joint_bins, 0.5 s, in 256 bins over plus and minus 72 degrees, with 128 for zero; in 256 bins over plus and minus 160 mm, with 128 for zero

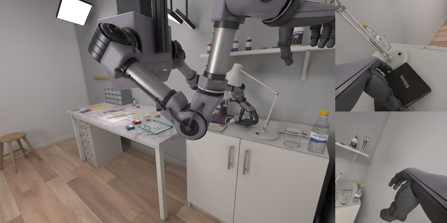R joints 43 -6 125 38 -105 4, 550 -94 1284, 26 50 -83, 73 45 50, 62, tips 15 8 124, 24 85 125, 5 85 125, -14 85 122, -36 86 109. L joints 8 53 65 88 -64 -65, 438 593 851, 2 -4 -100, -82 57 -4, 96, tips 15 10 124, 26 -103 125, 5 -102 126, -16 -102 123, -38 -93 108. Torso joints 591. Base. Camera 440 -626 1270, -44 85 -28, 89 45 -5

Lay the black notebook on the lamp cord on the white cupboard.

128 128 128 128 128 128 165 128 128 128 128 128 128 128 128 128 128 128 128 128 128 128 131 127 124 127 126 126 218 128 128 128 128 128 128 128 128 128 128 127 127 128 128 128 128 128 128 128
